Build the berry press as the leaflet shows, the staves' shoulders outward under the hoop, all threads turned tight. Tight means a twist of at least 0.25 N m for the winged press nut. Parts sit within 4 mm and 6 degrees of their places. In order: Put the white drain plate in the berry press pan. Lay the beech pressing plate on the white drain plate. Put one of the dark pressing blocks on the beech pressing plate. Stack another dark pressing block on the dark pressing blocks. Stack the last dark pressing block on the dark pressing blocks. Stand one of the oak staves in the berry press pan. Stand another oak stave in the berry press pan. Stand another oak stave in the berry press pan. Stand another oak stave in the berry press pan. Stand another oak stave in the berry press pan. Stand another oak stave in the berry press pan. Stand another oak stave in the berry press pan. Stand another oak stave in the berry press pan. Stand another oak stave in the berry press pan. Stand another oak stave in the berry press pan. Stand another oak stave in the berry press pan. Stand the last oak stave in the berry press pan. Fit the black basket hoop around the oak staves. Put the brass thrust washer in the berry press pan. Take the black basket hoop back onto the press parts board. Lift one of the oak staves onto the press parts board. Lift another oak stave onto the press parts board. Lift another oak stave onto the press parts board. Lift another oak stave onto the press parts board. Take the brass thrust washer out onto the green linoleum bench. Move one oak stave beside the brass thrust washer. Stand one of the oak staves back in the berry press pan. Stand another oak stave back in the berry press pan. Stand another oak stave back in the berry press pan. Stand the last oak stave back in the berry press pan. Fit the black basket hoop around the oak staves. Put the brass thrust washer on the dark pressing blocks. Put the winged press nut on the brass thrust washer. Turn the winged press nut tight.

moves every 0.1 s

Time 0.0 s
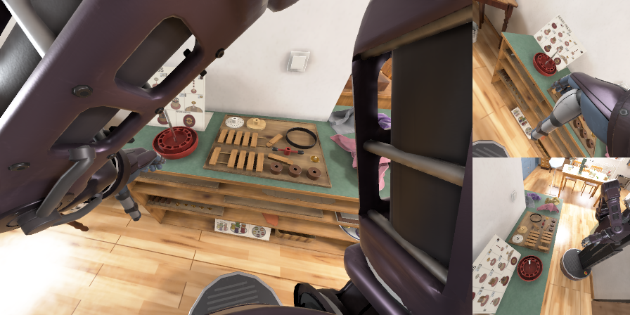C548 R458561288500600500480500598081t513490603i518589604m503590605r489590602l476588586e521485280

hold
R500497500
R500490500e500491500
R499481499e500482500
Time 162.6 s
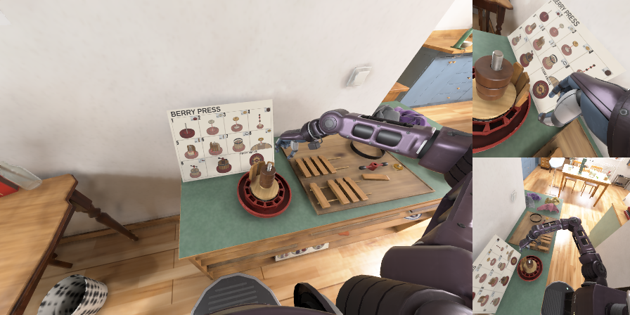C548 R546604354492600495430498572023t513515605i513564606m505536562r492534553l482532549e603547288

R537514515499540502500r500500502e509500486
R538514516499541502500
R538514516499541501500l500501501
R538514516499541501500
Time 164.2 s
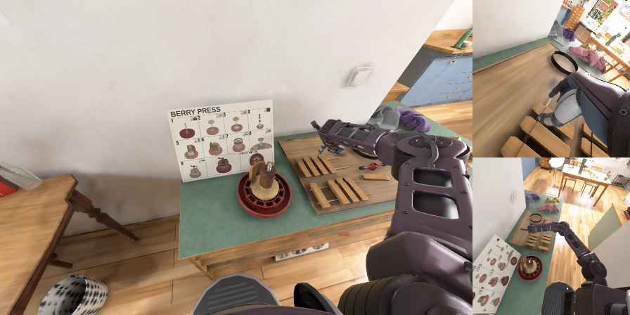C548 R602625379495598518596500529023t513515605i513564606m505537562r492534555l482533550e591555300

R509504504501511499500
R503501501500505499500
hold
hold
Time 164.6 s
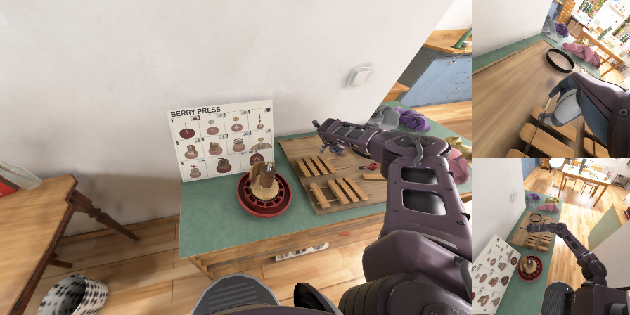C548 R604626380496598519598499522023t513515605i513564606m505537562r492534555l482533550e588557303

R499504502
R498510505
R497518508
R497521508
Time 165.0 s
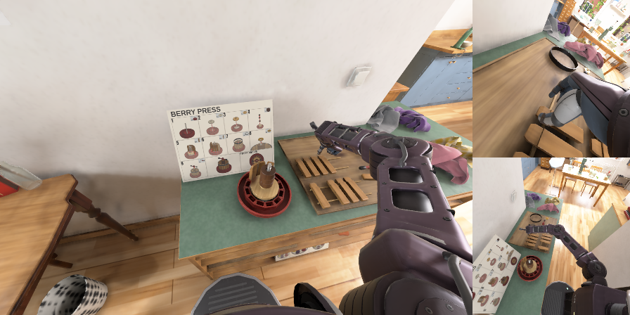C548 R603631382496598519598499522023t513515605i513564606m505537562r492534555l482533550e585560305

R499519503
R500514498
R501508493e502501498
R500504491e505495497
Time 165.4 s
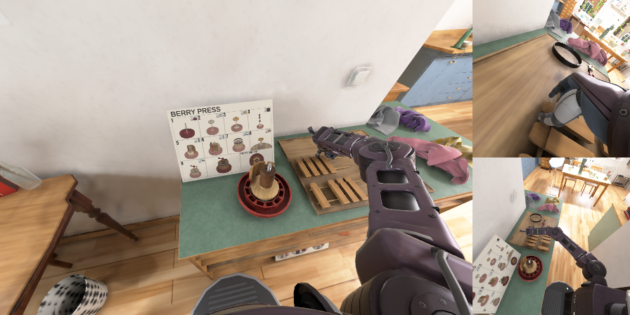C548 R604636382496598519597499522023t513515605i513564606m505537562r492534555l482533550e582564307

R500500491e508497496
R500499494e505498497
R501500496500501500500
hold
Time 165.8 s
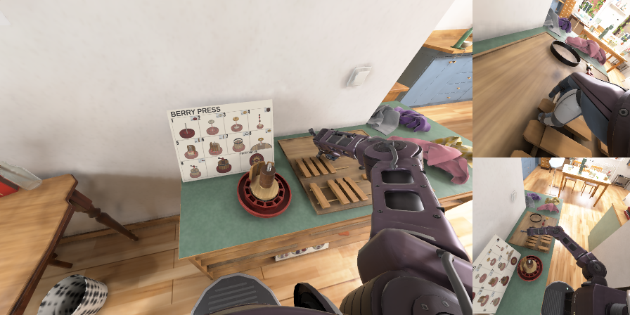C548 R604637380497598519598499522023t513515605i513564606m505537562r492534555l482533550e584563306

hold
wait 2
R498499499500499500500t500505500i500494500
hold
R499498499t500505500i500493500
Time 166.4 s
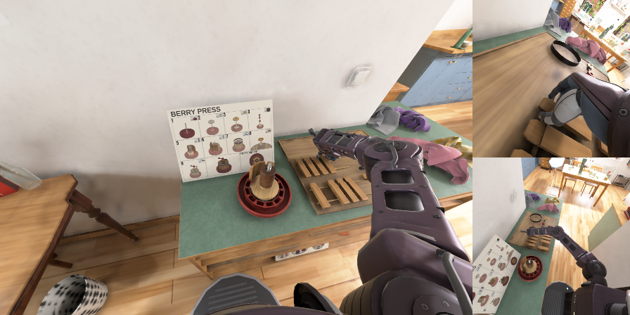C548 R604637380496598519597499522018t513518605i513560606m505537562r492534555l482533550e584563305

Rt500505500i500493500
Ri500493500
Rt500501500i500497499
Rt500503499i501496498m500500499r500500499l500500499
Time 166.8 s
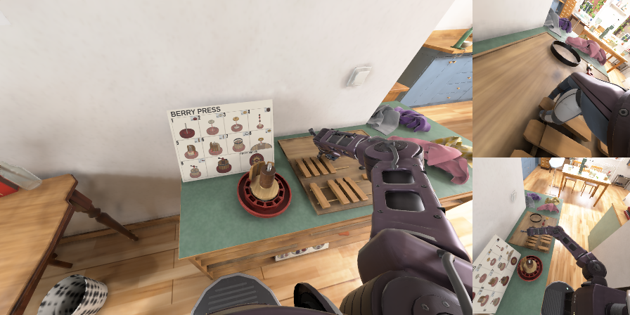C548 R604637380496598519597499522014t513520605i513556606m505537562r492534555l482533550e584563305

R500497498502500501500t500504499m500500498r500500498l500500498
R500493497505500501500i500497499
R500486495508500502500t500503499m500500498r500500498
R500481492511500502500
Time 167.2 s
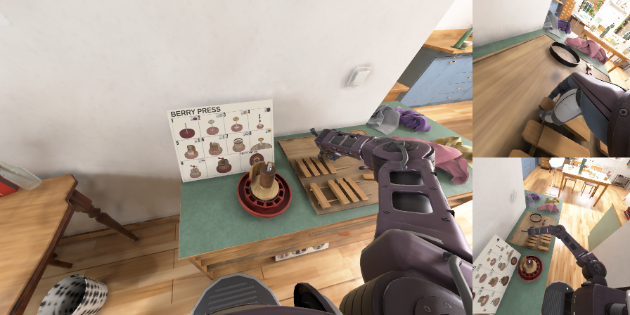C548 R604635379495597524597499522014t513520605i513556605m505537560r492534553l482533548e588561303

R501475489512500503500
R502470486511500503500
R503466484507498502500
R503464482504495501500
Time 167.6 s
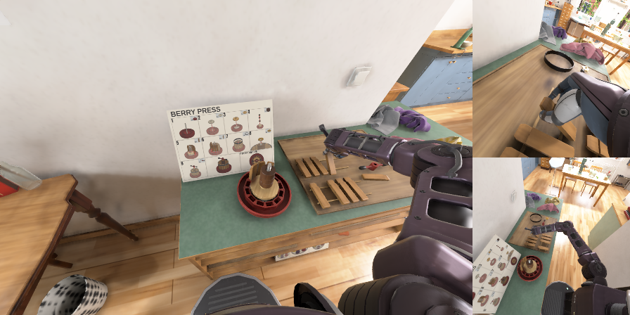C548 R605626376492593536598500522014t513520604i513555605m505537559r492534552l482533548e599555293

R503462482501489501500
R503461482500484501500
R503463485500481500500
R503468487500481500500
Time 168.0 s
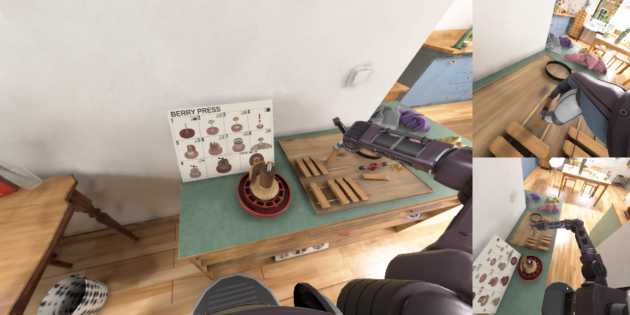C548 R606609369484592536592500540014t513520604i513555605m505537559r492534552l482533548e608551280

R502476491500485500500
R501484494500490500500
R499491497500495500500
hold
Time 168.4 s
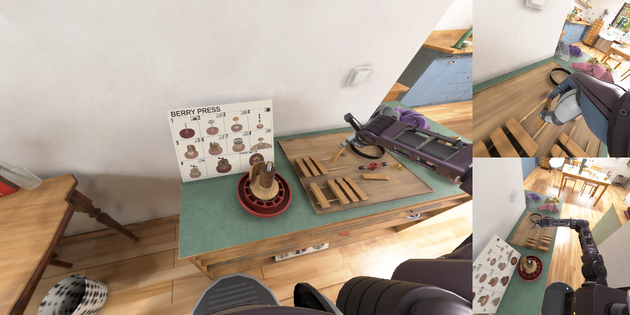C548 R607602366479592533584500554013t513520604i513555605m505537559r492534552l482533548e611551273

hold
hold
R494500498500495500500t501508499i501494499m500500499l501501499
R486499495500489500500t501512497i502490497m500500497r500501498l501501498
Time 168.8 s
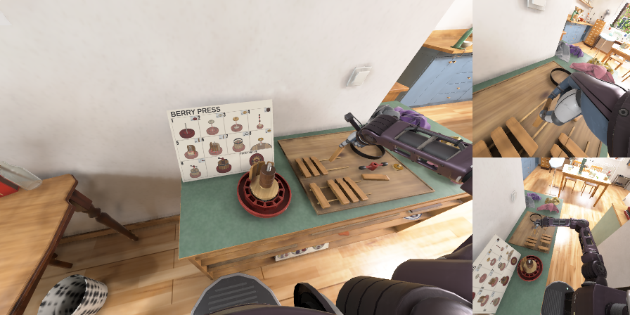C548 R606602366479592532583500555012t513521604i513554605m505537559r492534552l482533548e611551273

R473498491499480499500t501512497i502489497r500500498
R463496487499473499500i501489497m500500497r500500498l500500498
R453495484499465498500i501489497m500500497r500500498l500500498
R447495482499460498500r500500498
